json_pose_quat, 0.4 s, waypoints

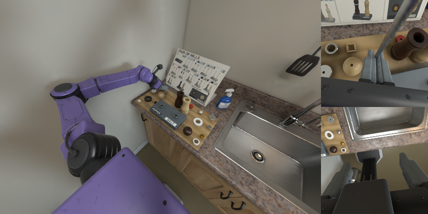R 552 -199 487, 0 0 -100, 0 -100 0, 94. L 573 412 137, 66 -26 -71, -37 -93 0, 5. Base. Head 41 49. Camera 109 52 602, 50 43 -75, 66 -75 0
{"right": {"position": [0.552, -0.199, 0.487], "rotation": [0.000, 1.000, 0.001, 0.001], "gripper": 0.094}, "left": {"position": [0.573, 0.412, 0.137], "rotation": [0.071, 0.907, -0.175, 0.376], "gripper": 0.005}, "base": [0.000, 0.000, 0.000], "head": [0.716, 0.849]}

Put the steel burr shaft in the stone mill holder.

{"right": {"position": [0.553, -0.199, 0.487]}, "left": {"position": [0.490, 0.371, 0.122], "rotation": [0.072, 0.906, -0.176, 0.377], "gripper": 0.000}, "base": [0.000, 0.000, -0.001]}
